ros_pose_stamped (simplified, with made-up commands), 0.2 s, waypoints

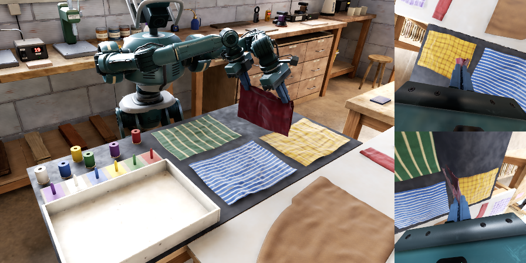R 455 241 231, 16 40 -90, -33 88 34, 2. L 614 296 232, 26 43 -86, 33 -88 -34, 3. Base. Camera 1350 -420 651, -78 38 -50, 43 90 2
right_pose: {position: {x: 0.4554, y: 0.2406, z: 0.2314}, orientation: {x: -0.149, y: 0.964, z: 0.193, w: 0.111}}
right_gripper: {position: 0.0022}
left_pose: {position: {x: 0.6142, y: 0.2960, z: 0.2324}, orientation: {x: -0.955, y: -0.138, z: -0.166, w: 0.202}}
left_gripper: {position: 0.0027}
base: {forward: 0.0000, left: 0.0000, turn_left: 0.000}

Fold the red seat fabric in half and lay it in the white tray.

right_pose: {position: {x: 0.4551, y: 0.2403, z: 0.2316}, orientation: {x: -0.148, y: 0.964, z: 0.193, w: 0.111}}
right_gripper: {position: 0.0006}
left_pose: {position: {x: 0.6142, y: 0.2955, z: 0.2329}, orientation: {x: -0.955, y: -0.137, z: -0.167, w: 0.203}}
left_gripper: {position: 0.0012}
base: {forward: 0.0155, left: -0.0313, turn_left: -0.019}
